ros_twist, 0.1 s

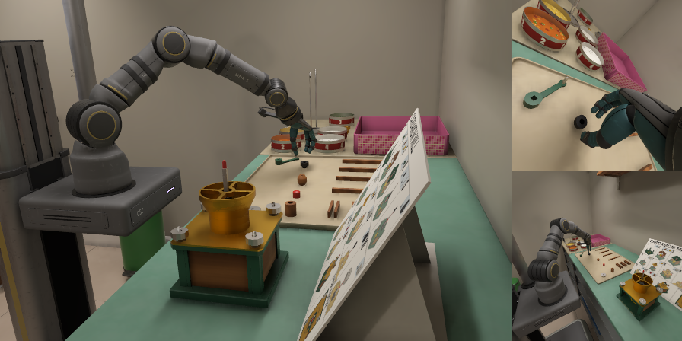R 470 423 862, -1 0 -100, 61 80 -1, 35, tips 12 16 104, 20 63 105, 5 64 105. Base. Camera 710 -876 1203, -28 92 -29, 96 27 -6

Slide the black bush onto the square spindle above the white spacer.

twist: {linear: {x: 0.004, y: 0.011, z: -0.014}, angular: {x: 0.00, y: 0.00, z: 0.00}}
gripper: {position: 0.035}
thumb: {thumb_x: 0.000, thumb_y: 0.000, thumb_z: 0.000}
index: {index_x: 0.000, index_y: 0.000, index_z: 0.000}
middle: {middle_x: 0.000, middle_y: 0.000, middle_z: 0.000}
cmd_vel: {linear: {x: 0.000, y: 0.000}, angular: {z: 0.00}}
